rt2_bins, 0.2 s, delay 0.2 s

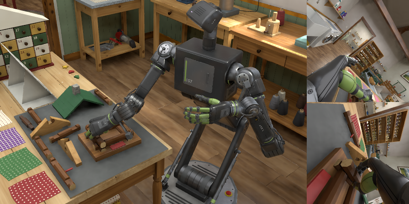R 552 -257 79, -19 -60 -78, 94 -33 2, 20, tips 15 28 124, 24 62 126, 7 63 125, -10 43 56, -22 42 51. L 424 171 363, 23 -97 3, -97 -23 -4, 96, tips 15 12 123, 21 -106 124, 4 -106 125, -13 -107 122, -28 -104 102. Base. Camera 1354 708 1049, -66 -52 -54, -62 79 0

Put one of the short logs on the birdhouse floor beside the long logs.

0 128 128 127 128 128 128 240 128 128 128 128 128 128 128 128 128 128 128 128 128 128 128 128 128 128 128 128 128 0 128 128 128 128 128 128 128 128 128 128 128 128 128 128 128 128 128 128
